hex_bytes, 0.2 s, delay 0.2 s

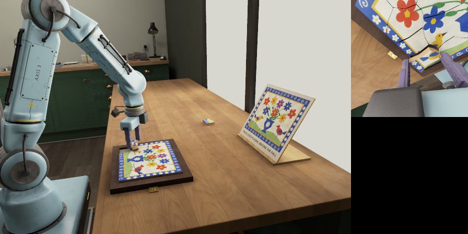R -157 348 868, 0 100 0, -28 0 -96, 59. Base. Camera 397, -2 30 95, 100 5 0

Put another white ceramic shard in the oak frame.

80F8048138008008003E9800800800
